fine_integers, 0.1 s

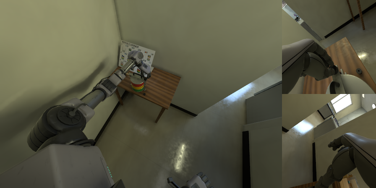R 362 -267 156, 25 -40 -88, 96 2 27, 96, tips 15 -12 123, 26 105 124, 5 106 125, -16 106 122, -40 102 103. L 546 491 214, 0 0 -100, -60 80 0, 8, tips 15 -37 124, 21 -57 125, 5 -63 128, -11 -40 66, -27 -38 59. Base. Head 55 60. Camera 198 55 883, 28 41 -87, 82 -57 0
36187,-26687,15597,19133,18365,-1346,9600,1503,-1207,12306,2592,10543,12443,500,10634,12532,-1610,10619,12174,-3972,10202,10319,54605,49132,21364,-9845,29819,-44,826,1456,-3670,12447,2134,-5731,12538,500,-6262,12773,-1132,-4029,6614,-2709,-3782,5950,0,0,0,9667,10492

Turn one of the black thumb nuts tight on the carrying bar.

36179,-26693,15573,19134,18366,-1350,9600,1499,-1201,12307,2591,10539,12445,500,10631,12533,-1610,10615,12175,-3972,10200,10320,54688,49076,21364,-12027,29006,-42,627,1495,-3654,12448,2153,-5653,12483,500,-5785,12538,-1140,-4028,6623,-2714,-3781,5958,6,-2,0,9665,10492
